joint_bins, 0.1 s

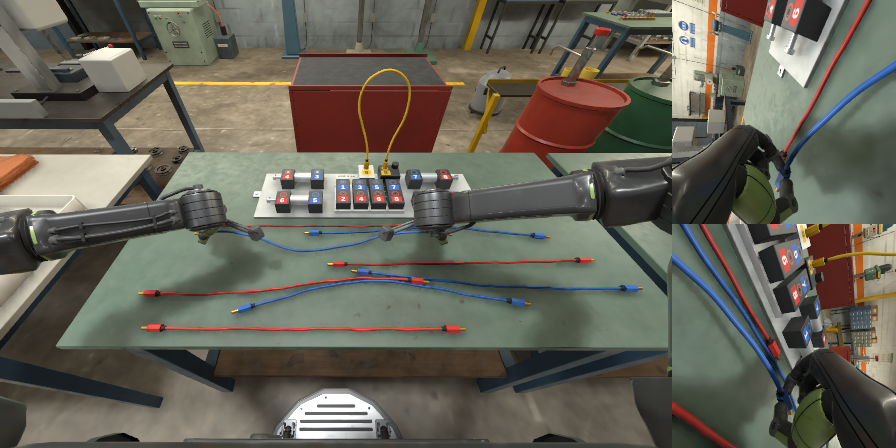R joints 100 39 -123 111 -134 83 -109, 493 -266 37, -8 -56 -83, 100 -1 -9, 3, tips 19 34 107, 19 58 107, 6 45 63, -10 42 56, -22 42 51. L joints 84 54 -102 112 36 -86 55, 493 327 40, -7 56 -83, -100 -1 7, 3, tips 18 -34 107, 18 -58 108, 7 -45 62, -10 -42 56, -22 -42 51. Torso joints 411. Base. Head 0 49. Camera 102 0 527, 66 0 -75, 0 -100 0

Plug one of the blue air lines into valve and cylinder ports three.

132 137 134 129 138 119 123 0 128 127 129 128 129 129 128 128 128 128 128 128 128 128 128 130 132 136 128 141 134 126 0 128 128 128 128 128 128 128 128 128 128 128 128 128 128 128 128 128 128 128 128 128
